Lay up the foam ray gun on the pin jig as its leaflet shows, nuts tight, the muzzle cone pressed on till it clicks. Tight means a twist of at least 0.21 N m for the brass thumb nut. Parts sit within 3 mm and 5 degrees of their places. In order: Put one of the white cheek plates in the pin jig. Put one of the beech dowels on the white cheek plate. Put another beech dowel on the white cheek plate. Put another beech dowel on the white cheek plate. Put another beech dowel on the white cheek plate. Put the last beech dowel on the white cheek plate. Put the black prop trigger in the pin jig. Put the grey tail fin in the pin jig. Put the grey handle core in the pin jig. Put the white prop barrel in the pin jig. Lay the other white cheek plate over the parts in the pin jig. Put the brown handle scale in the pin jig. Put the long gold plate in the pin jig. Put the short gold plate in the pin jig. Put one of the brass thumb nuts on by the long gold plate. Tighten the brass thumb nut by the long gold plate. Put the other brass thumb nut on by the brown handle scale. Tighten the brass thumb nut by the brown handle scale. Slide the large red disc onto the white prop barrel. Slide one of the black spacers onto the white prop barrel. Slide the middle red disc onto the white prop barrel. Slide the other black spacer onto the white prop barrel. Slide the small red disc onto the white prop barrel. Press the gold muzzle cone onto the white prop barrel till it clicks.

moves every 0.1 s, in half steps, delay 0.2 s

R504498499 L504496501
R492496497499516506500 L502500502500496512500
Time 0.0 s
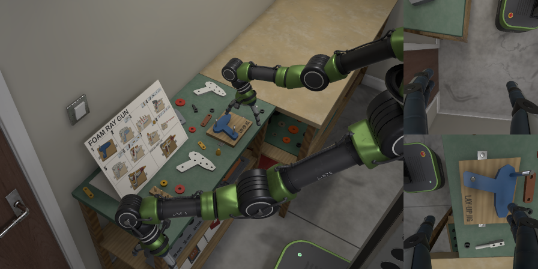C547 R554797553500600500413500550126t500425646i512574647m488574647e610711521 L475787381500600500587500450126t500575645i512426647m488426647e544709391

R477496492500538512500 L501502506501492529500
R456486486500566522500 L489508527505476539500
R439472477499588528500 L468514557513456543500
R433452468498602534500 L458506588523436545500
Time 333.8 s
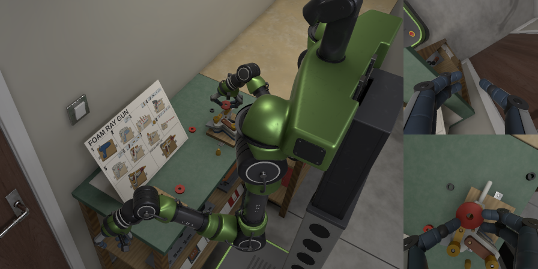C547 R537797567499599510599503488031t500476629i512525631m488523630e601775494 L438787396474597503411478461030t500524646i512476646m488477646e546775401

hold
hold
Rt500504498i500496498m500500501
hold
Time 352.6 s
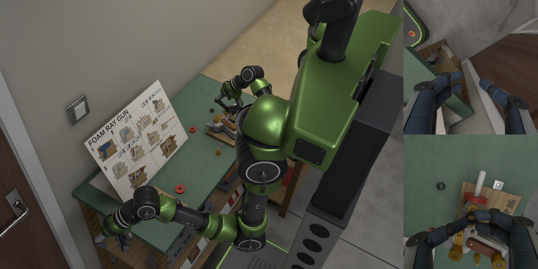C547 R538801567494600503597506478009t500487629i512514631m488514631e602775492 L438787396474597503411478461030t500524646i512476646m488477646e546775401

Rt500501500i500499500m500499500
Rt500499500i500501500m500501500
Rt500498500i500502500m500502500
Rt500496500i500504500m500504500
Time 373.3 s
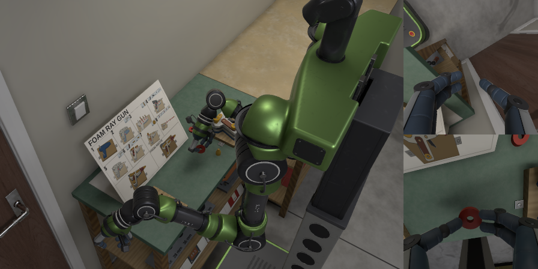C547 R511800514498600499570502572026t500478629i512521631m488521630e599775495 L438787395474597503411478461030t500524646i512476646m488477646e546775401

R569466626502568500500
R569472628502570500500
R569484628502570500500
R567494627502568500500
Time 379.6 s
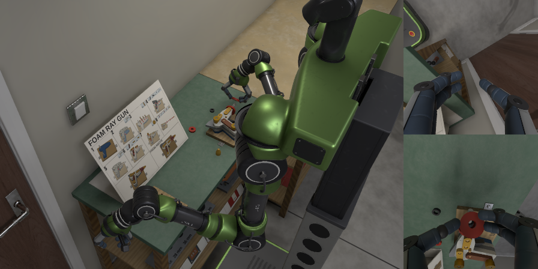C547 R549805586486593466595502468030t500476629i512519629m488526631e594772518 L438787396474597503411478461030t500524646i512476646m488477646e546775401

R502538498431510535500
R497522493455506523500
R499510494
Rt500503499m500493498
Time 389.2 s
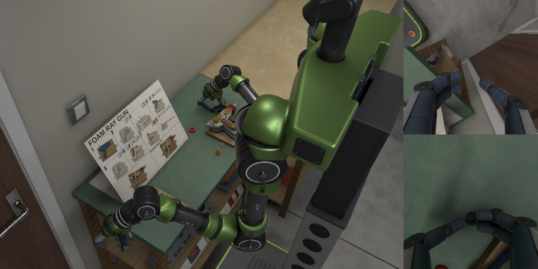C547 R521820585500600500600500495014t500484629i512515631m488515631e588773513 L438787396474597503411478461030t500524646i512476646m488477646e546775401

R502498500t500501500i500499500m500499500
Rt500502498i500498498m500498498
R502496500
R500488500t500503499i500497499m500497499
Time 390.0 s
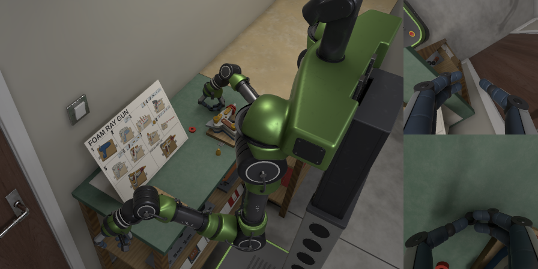C547 R521817585500600500600500495008t500487630i512512631m488512631e587772514 L438787396474597503411478461030t500524646i512476646m488477646e546775401

hold
hold
hold
R502472490500502502500
R508446479501506504500
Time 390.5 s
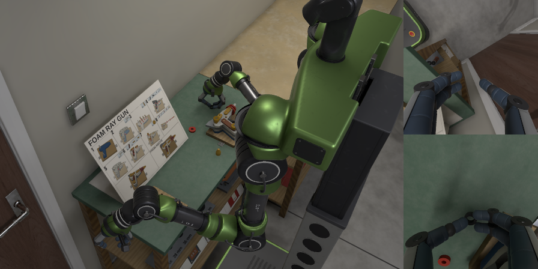C547 R521814585500600500600500495008t500487630i512512631m488512631e587772514 L438787396474597503411478461030t500524646i512476646m488477646e546775401

R523422459503512505500
R545418441505518507500
R565432428505520507500
R578454426503518507500
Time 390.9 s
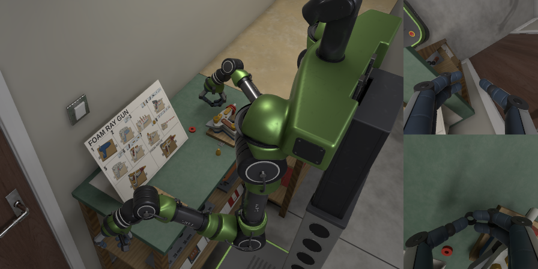C547 R523805581498600501600502491008t500487630i512512631m488512631e590774509 L438787396474597503411478461030t500524646i512476646m488477646e546775401

R574482436501514504500
R559502451502512502500
R538514470
R519518485
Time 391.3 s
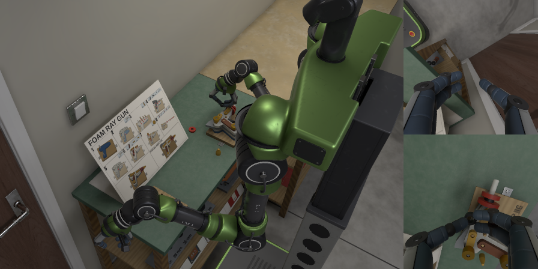C547 R535798570494600504598506481008t500487630i512512631m488512631e600775495 L439787395474597503411478461030t500524646i512476646m488477646e546775401

R507514495
hold
hold
hold
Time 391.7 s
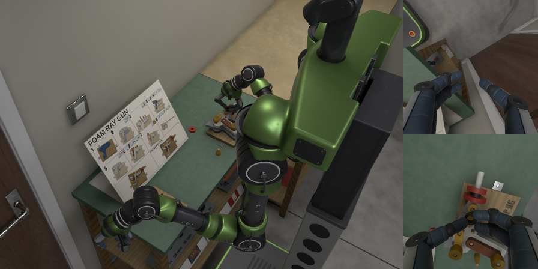C547 R538801567494600505598506479008t500487630i512512631m488512631e602775492 L438787396474597503411478461030t500524646i512476646m488477646e546775401

hold
Rt500502499i500499500m500499500
Rt500499500i500499500m500499500
Rt500498500i500502500m500502500
Rt500497500i500503500m500503500
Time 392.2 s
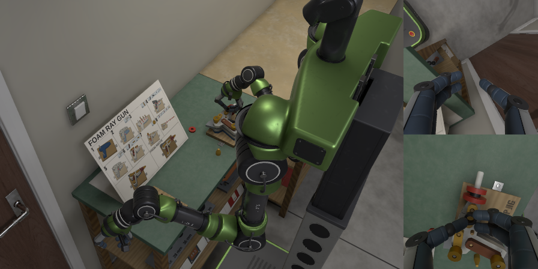C547 R538801567495600505598506479008t500487630i512512631m488512631e602775492 L438787396474597503411478461030t500524646i512476646m488477646e546775401

Rt500496500i500505500m500505500
Rt500492500i500508500m500508500
hold
hold
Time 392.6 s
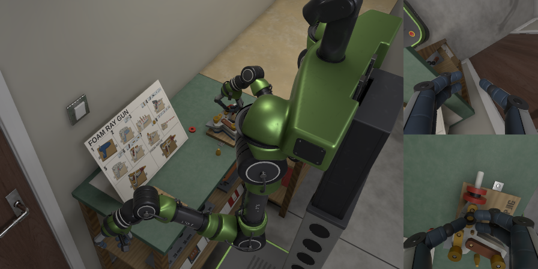C547 R538801567495600505598506479015t500483630i512516631m488516631e602775492 L438787396474597503411478461030t500524646i512476646m488477646e546775401

hold
hold
R502500500507502495500
R500500500521502483500
R500502502533504473500
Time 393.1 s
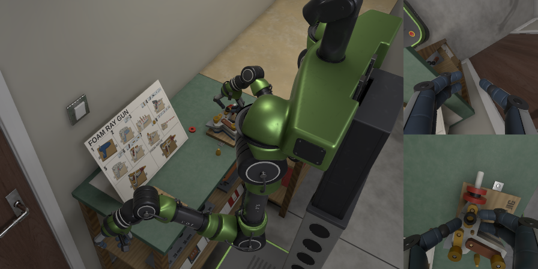C547 R538801567495600505598506479027t500477630i512521631m488521631e602775492 L438787396474597503411478461030t500524646i512476646m488477646e546775401

R500502502543504465500
R502502502545504463500
R502502502545504461500
R502502502545504463500
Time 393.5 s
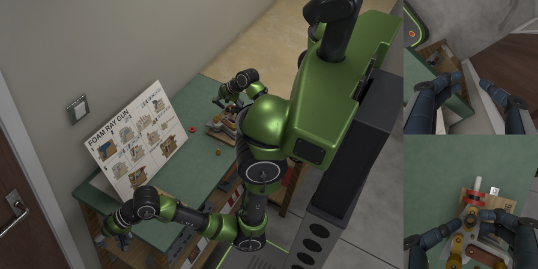C547 R539802568511597523597495477027t500477630i512521631m488521631e605775490 L438787396474597503411478461030t500524646i512476646m488477646e546775401

R500502502545504465500
R500502502535502472500
R500500502521502483500
R502498500
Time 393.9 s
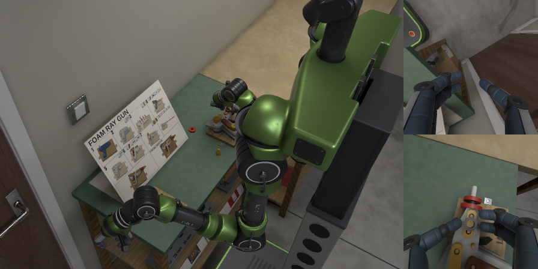C547 R539802569532583547594481471027t500477630i512521631m488521631e607775491 L438787396474597503411478461030t500524646i512476646m488477646e546775401

hold
hold
hold
hold
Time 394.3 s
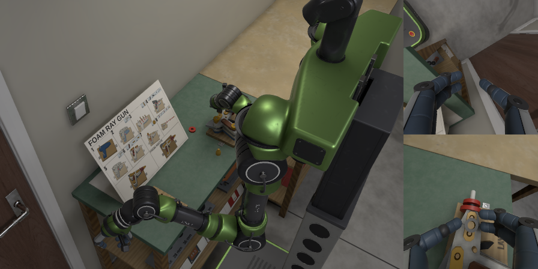C547 R539802569536578551592478469027t500477630i512521631m488521631e607775491 L438787396474597503411478461030t500524646i512476646m488477646e546775401

hold
R502502500
hold
hold
R504500499
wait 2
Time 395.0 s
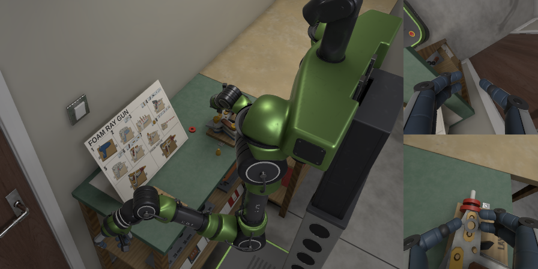C547 R539802570536578551592478469027t500477630i512521631m488521631e607775491 L438787396474597503411478461030t500524646i512476646m488477646e546775401

hold
Rt500505500i500494500m500495500
hold
Rt500505500i500494500m500494500
Rt500501499i500499499m500499499
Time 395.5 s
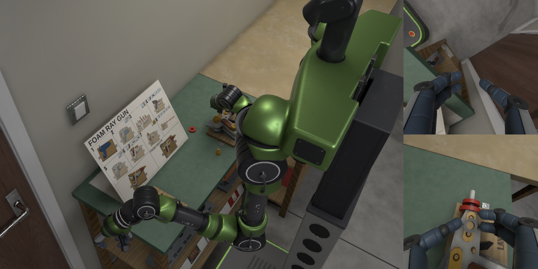C547 R539802570536578551592478469022t500480630i512519631m488519631e607775491 L438787396474597503411478461030t500524646i512476646m488477646e546775401

Rt500502499i500498499m500498499
Rt500504497i500497498m500497498
Rt500506497m500496498
hold
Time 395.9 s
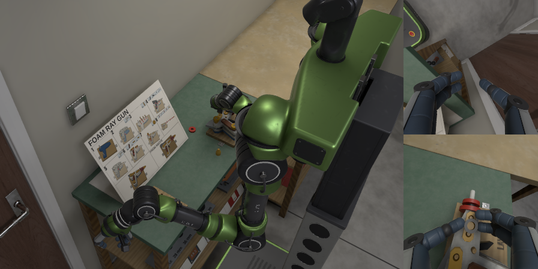C547 R539802569536578551592478469016t500482629i512515630m488517631e607775491 L438787396474597503411478461030t500524646i512476646m488477646e546775401

R504490503493500503500t500504499i500498499m500495498
R507476509480500511500
R514472523462502522500m500494498
R525478541441504534500i500499500
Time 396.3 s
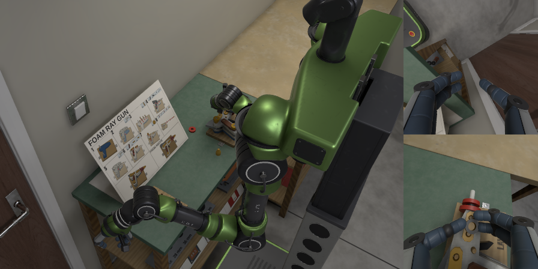C547 R540802570535579550593478470013t500485628i512512629m488517630e606775491 L438787396474597503411478461030t500524646i512476646m488477646e546775401

R537490557428504542500
R543498570418504549500
R544510573411504554500
R544520571405504556500
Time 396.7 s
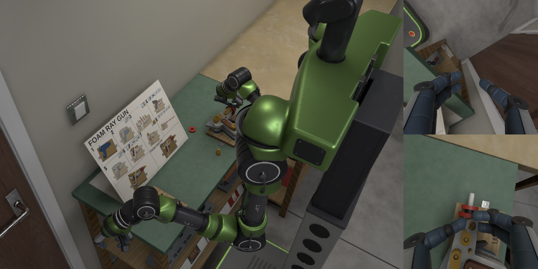C547 R543799576519597518596486474012t500484629i512511629m488516630e597775500 L438787395474597503411478461030t500524646i512476646m488477646e546775401

R540532560405504556500
R531544544407504555500
R518548523416506550500
R505548505427506544500
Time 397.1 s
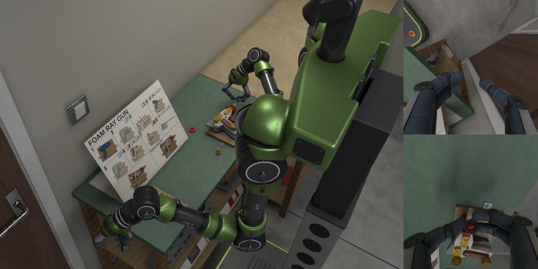C547 R549804586487592463597503474012t500484629i512511629m488516630e594771523 L438787396474597503411478461030t500524646i512476646m488477646e546775401

R499536494448504531500
R497520491471502517500
hold
hold
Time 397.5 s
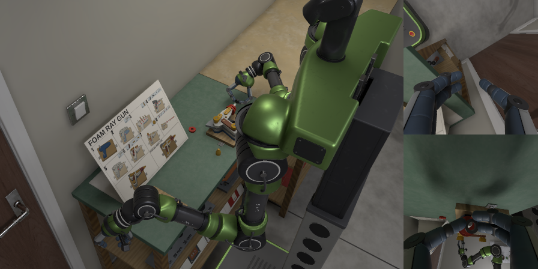C547 R550811587466565431594515468012t500484629i512511629m488516630e596766535 L439787396474597503411477461030t500524646i512476646m488477646e546775401

hold
hold
hold
hold
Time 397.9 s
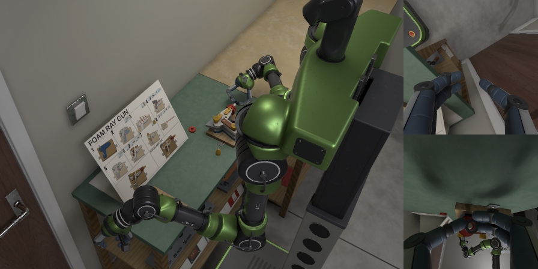C547 R550811587465562430593515467012t500484629i512511629m488516630e596766535 L438787396474597503411477461030t500524646i512476646m488477646e546775401

R499498496
hold
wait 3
R497498495498496502500
R493498491498492502500
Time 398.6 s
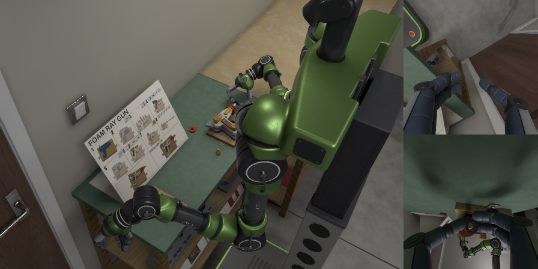C547 R549811586465562430593515467012t500484629i512511629m488516630e595766535 L438787396474597503411477461030t500524646i512476646m488477646e546775401

R492498486498492502500
R492498486498494500500
R493498484
R494498487
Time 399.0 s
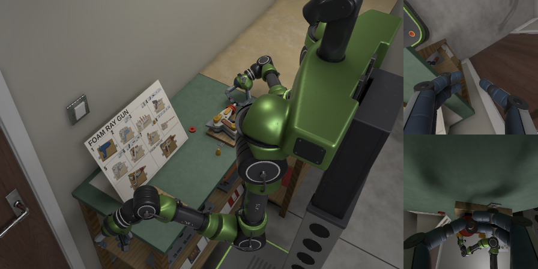C547 R548811585468561428594515471012t500484629i512511629m488516630e595766536 L438787396474597503411477461030t500524646i512476646m488477646e546775401

R496498489t500504498i500499500
hold
hold
Rm500495498
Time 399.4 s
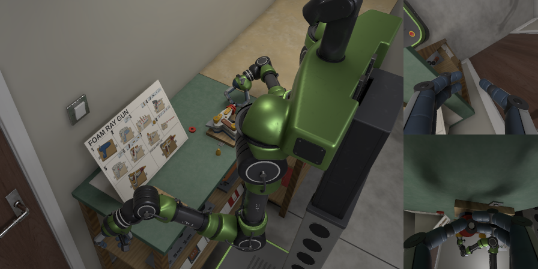C547 R547811583469561427595515471010t500486628i512510629m488515630e594766534 L438787396474597503411477461030t500524646i512476646m488477646e546775401

hold
hold
R496500487
R490500478
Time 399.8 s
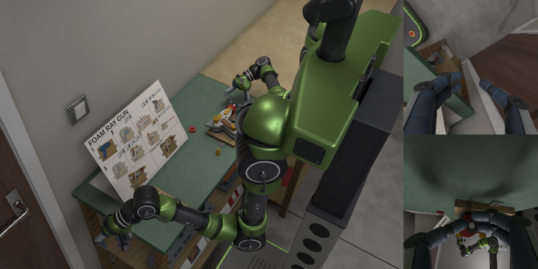C547 R547811583468561427595515471010t500486628i512510629m488516631e594766534 L438787396474597503411477461030t500524646i512476646m488477646e546775401

R488498476
R489498480
R494498487
hold
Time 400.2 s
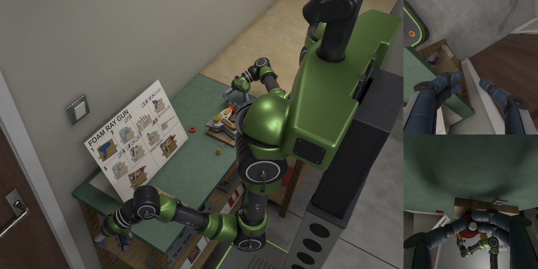C547 R545811580468561427595515471010t500486628i512510629m488516631e594768531 L438787396474597503411477461030t500524646i512476646m488477646e546775401

hold
hold
R501498496
hold
Rt500502499m500496498
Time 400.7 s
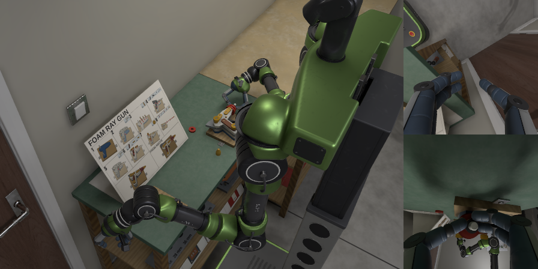C547 R545811580468561427595515471010t500486628i512510629m488516631e594768531 L438787396474597503411477461030t500524646i512476646m488477646e546775401

Rt500500501m500499500
Rt500498500i500502500m500501500
Rt500497500i500503500m500503500
Rt500496500i500505500m500504500
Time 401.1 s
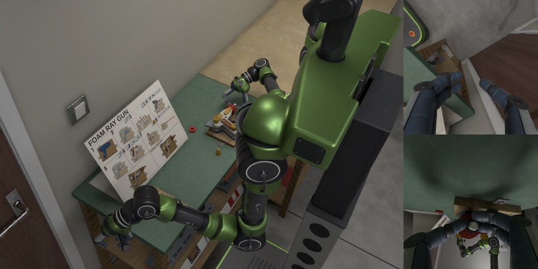C547 R545811580468561427595515471011t500485628i512510629m488517631e594768531 L438787396474597503411477461030t500524646i512476646m488477646e546775401

Rt500494501i500508501m500505500
Rt500492501i500508501m500505499
Rt500492502i500506501
Rt500493502i500503501m500501500
